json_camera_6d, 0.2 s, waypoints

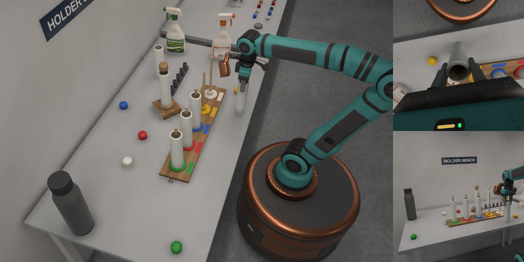R 212 -205 1508, 0 67 74, -26 72 -65, 47. Base. Camera 1145, 1 -67 -74
{"arm": {"position": [0.212, -0.205, 1.508], "rotation": [0.966, 0.194, -0.169, -0.257, 0.718, -0.647], "gripper": 0.047}, "base": [0.000, 0.000, 0.000]}

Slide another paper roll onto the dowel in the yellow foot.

{"arm": {"position": [0.204, -0.249, 1.459], "rotation": [0.964, 0.201, -0.172, -0.264, 0.715, -0.647], "gripper": 0.043}, "base": [0.000, 0.000, 0.000]}
